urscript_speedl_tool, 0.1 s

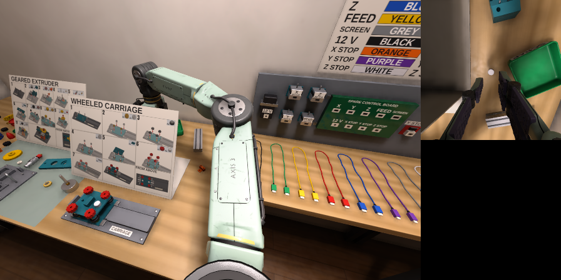R -217 439 567, 0 100 -1, 19 1 98, 29. Base. Camera 524, 0 65 76, 100 0 0

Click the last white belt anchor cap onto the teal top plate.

speedl(in_tool([0.005, 0.001, 0.095, -0.01, -0.08, 0.09]), a=5)
rq_move(194)
set_base([0.000, 0.000, 0.00])
